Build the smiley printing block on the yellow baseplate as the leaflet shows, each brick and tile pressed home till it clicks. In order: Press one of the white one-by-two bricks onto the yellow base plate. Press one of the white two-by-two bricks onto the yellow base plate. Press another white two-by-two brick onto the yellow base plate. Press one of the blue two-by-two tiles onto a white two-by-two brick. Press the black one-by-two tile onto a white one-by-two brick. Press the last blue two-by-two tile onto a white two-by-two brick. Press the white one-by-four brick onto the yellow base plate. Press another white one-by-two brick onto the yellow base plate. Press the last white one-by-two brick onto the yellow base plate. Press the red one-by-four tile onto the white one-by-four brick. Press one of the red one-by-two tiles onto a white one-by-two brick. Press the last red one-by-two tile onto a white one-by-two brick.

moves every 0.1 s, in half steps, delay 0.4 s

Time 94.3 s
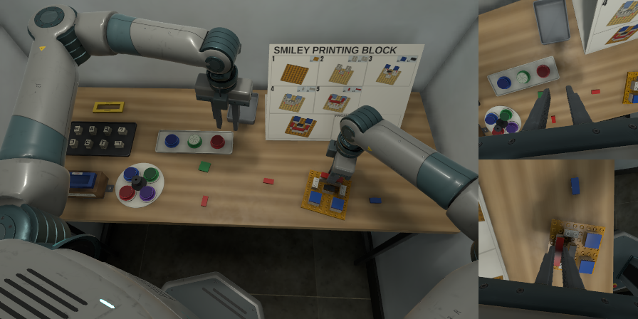C562 R564709341500600500468500405015e601619267 L489680368500600500598500481035e405611381

R499510498
R499516498
R499524496
hold
R499520496
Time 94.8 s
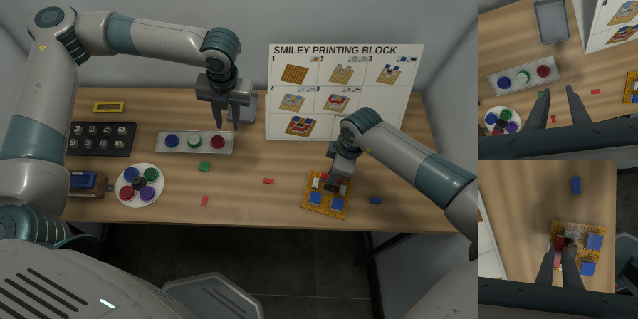C562 R564711341500600500468500405015e601620267 L489680368500600500598500481035e405611381

hold
hold
R499508496 L491510476
R499500496500500500510 L480524454
R499498496500500500507 L464542423
R497490497 L454552402
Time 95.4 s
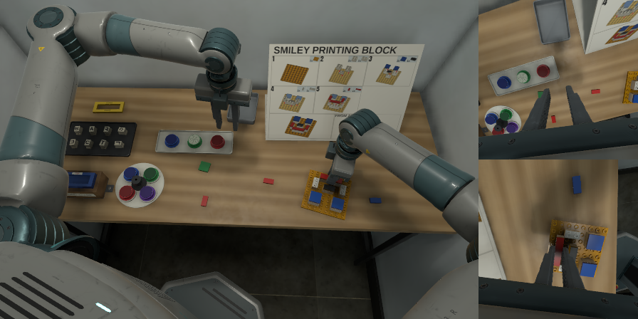C562 R564712341500600501468501405015e600621267 L489680368500600500598500481035e405611381

R496464493 L446558386
R490442482500498500500 L443562380
R478426456500496500500 L442566379e500538500
R462420424500494500512 L445568382e510542499
R449426396500494500500 L450568391e513550500
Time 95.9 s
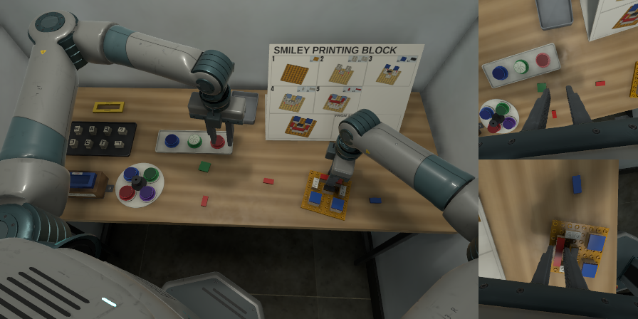C562 R564712341500600500468500405022e601621267 L484687357500600500598500481035e403615381

R441434380500494500500 L457568406
R435440374498494501500 L469564432
R434442372498492501500 L480558454
R434444372e518460453 L488540476
R434444372498492501500
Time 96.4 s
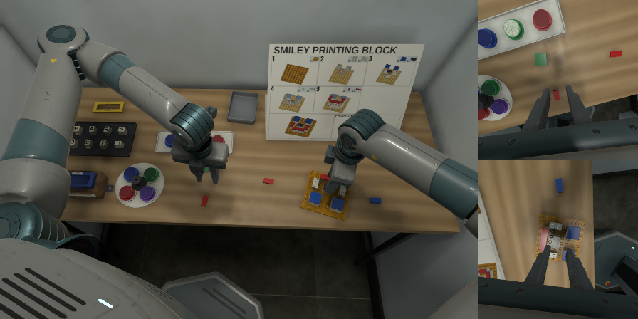C562 R558698330500600501470501405034e604613261 L474700335501600501598500481035e403622381

R439448378497494500500 L498506494500498500500
R446454389497494500500
R454462408
R463470429498496501500
R477480454
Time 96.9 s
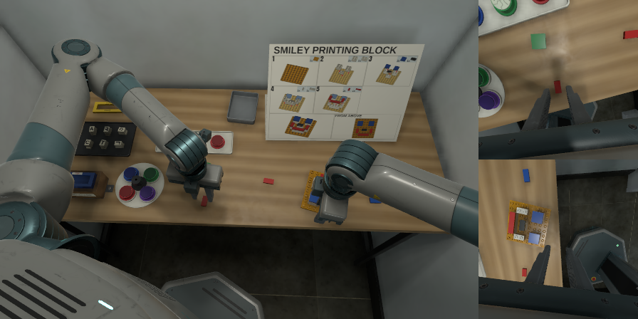C562 R546687305500600502475502403034e609605251 L470709328500600500598500481035e405631380

R488490476498498501500
hold
hold
hold
hold
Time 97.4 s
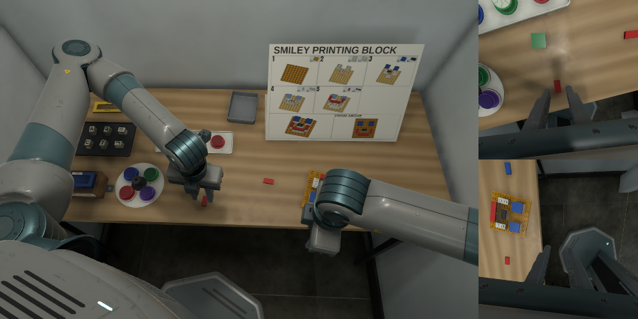C562 R538681290500600501478501403034e610600247 L470709327500600500598500482035e405632380

hold
L498500501
hold
hold
R497498500
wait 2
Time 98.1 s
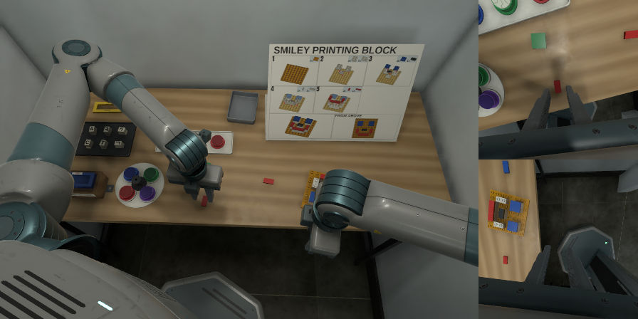C562 R538681290500600501478501403034e610600247 L470709328500600500598500482035e405632380

hold
L499518498500502500500
L497536497
L497546497
L497544497
L499532498
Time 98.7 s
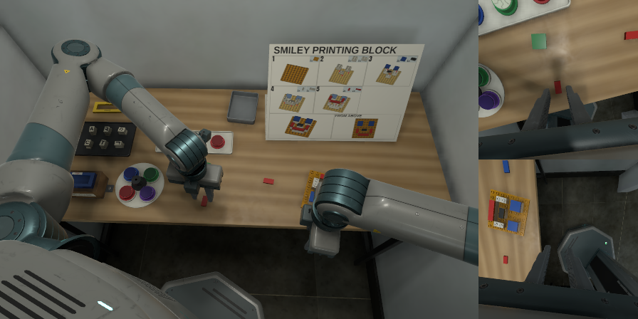C562 R538680290500600501478500403034e610599247 L470709328500600500598500482035e404632380

L499520498
L499510498
hold
hold
hold
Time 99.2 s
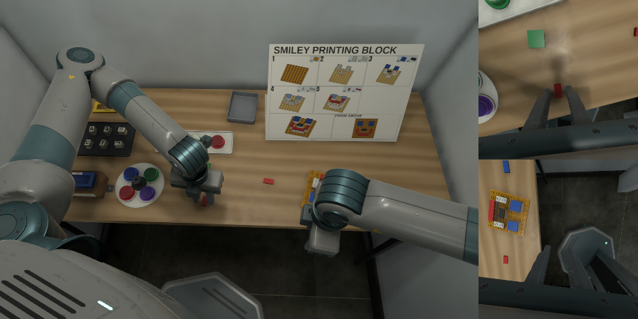C562 R538680290500600501478501403034e610599247 L470717328500600500598500481035e404637379

L500498500500500500466
hold
hold
L500498497
hold
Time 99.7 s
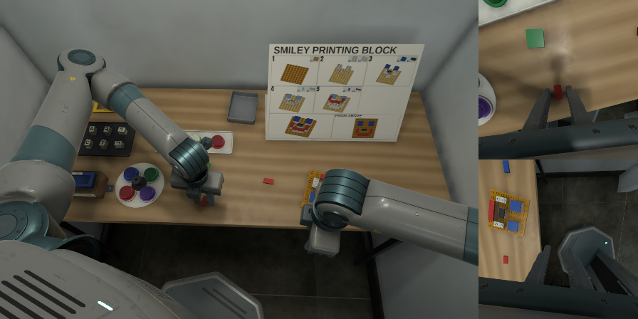C562 R538680290500600501478501403034e610599247 L470718328500600500598500481034e404638379

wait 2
L499474498500502500500
L504446499
L528420502500504500500
L556412505500504500500
R500500497 L590428508500506500500
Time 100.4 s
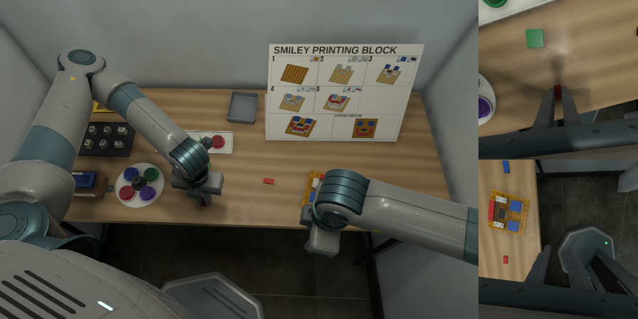C562 R538680290500600501478501403034e610599247 L470718328500600500598500481015e404638379

L615452513500506500500
L631474515500506500500e618476494
L639488516500506500500
L641494515502506499500
L641498515502506499500
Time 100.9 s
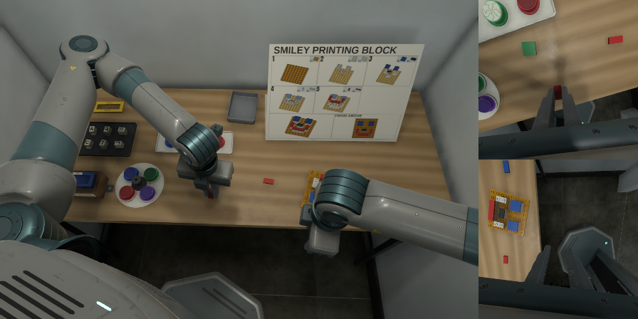C562 R538681290500600501478501403034e610599247 L479704329500600500598500478015e411629381

L642498516500506497500
L640498518500506497500
L640498518500506497500
L640498518
L640498518503506497500
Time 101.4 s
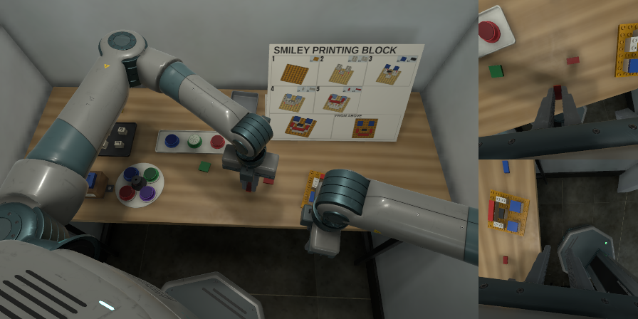C562 R538681290500600501478501403034e610600247 L506703332499600500597501474015e434626379

L636500516503506497500
L625508515
L608518513500504497500e587510451
L577530511500504497500
L548538507
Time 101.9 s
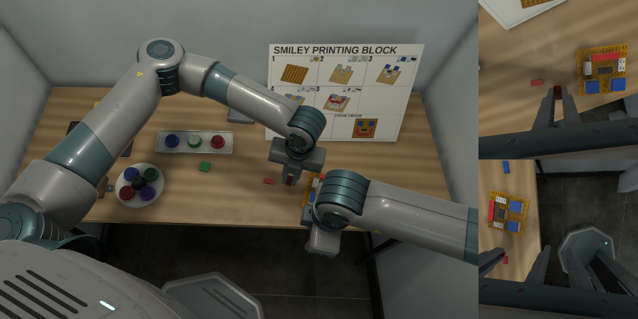C562 R538681290500600501478501403034e610600247 L534702336499600499596501470015e456627372

L522530505
L507518502
hold
hold
hold
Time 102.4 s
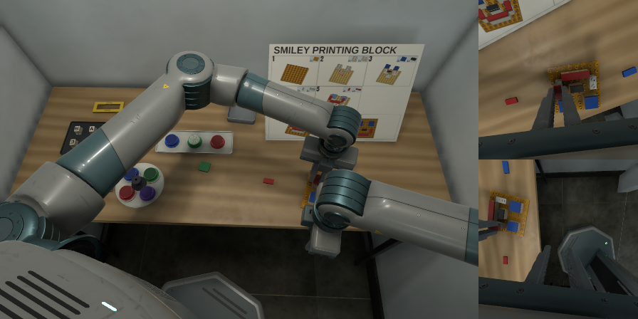C562 R538681290500600501478501403034e610600247 L552707338500600499595500468015e471628364

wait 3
L496498501
hold
hold
L496502498
L495506497
L495510497
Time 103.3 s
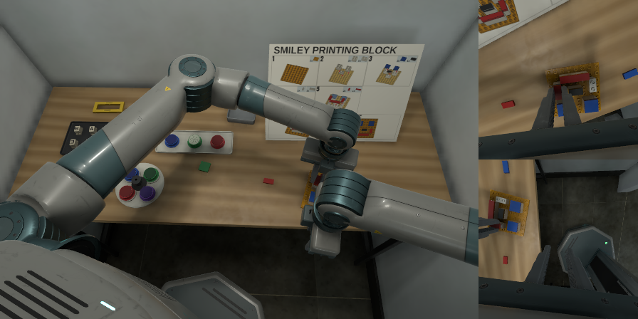C562 R538681290500600501478501403034e610600247 L553709339500600500595500468015e472630363

L496510498
L496510498
L497510500
L497510500
L497514500
hold
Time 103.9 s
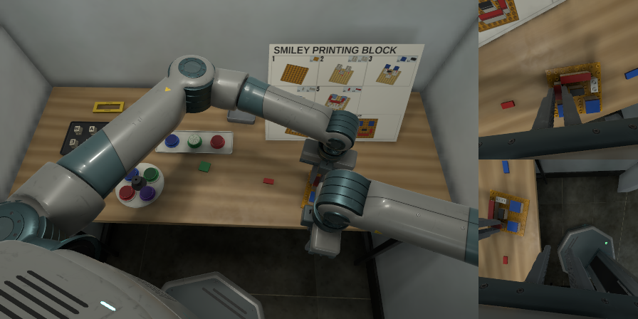C562 R538681290500600501478501403034e610600247 L553710338500600500595500468015e472631363

hold
hold
L497504500
L496496498
L497494497
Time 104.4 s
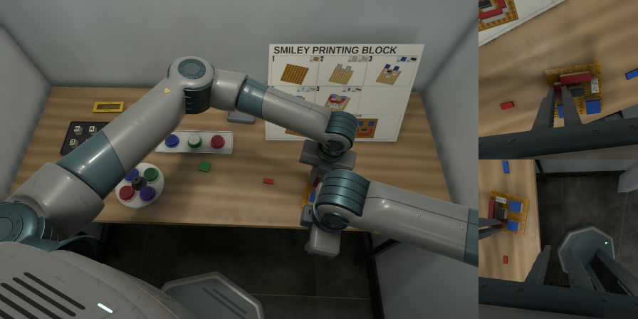C562 R538681290500600501478501403034e610600247 L553711338501600500595499468015e472631363

hold
L497496497
L499500498
L497506500
L497510500
L497510500
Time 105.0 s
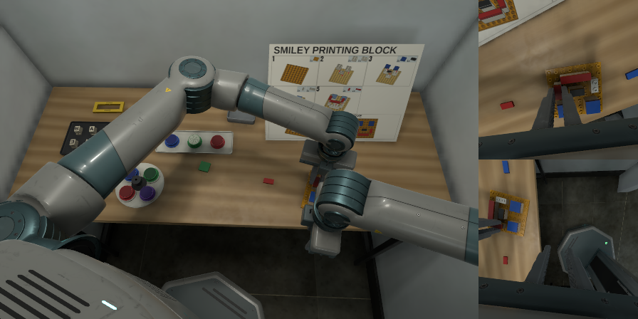C562 R538681290500600501478500403034e610600247 L553710338500600500595500468015e472631363

L497512500
hold
hold
hold
L497502500
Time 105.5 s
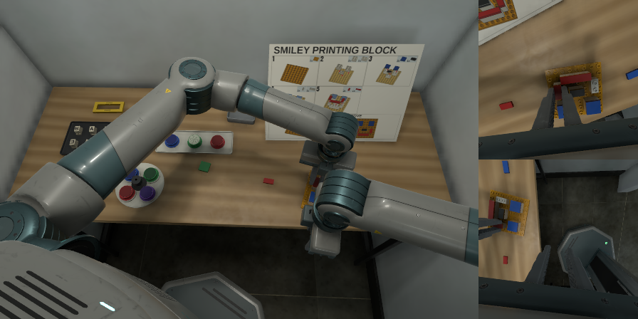C562 R538681290500600501478501403034e610600247 L553711338500600500595500468015e472632363

L497498500500500500510
L497498500500500500507
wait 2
R494498502 L497492500
R487506522e489500525 L496472501
R479518546 L494450508
